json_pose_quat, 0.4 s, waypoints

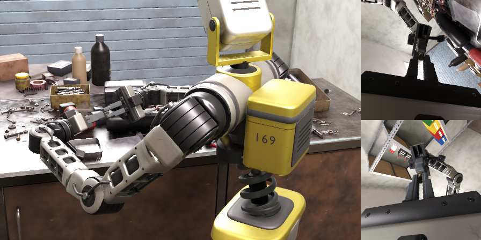R 491 -102 1016, 15 99 0, -56 8 -83, 9. L 497 -67 1015, -14 -99 0, 82 -12 -56, 12. Camera -402 1095 1619, 44 -81 -39, -87 -48 3
{"right": {"position": [0.491, -0.102, 1.016], "rotation": [0.690, -0.658, 0.258, 0.159], "gripper": 0.009}, "left": {"position": [0.497, -0.067, 1.015], "rotation": [0.288, 0.375, 0.598, -0.647], "gripper": 0.012}}

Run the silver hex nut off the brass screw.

{"right": {"position": [0.491, -0.103, 1.016], "rotation": [0.685, -0.704, -0.071, -0.173], "gripper": 0.000}, "left": {"position": [0.497, -0.067, 1.016], "rotation": [-0.042, 0.061, 0.704, -0.706], "gripper": 0.000}}
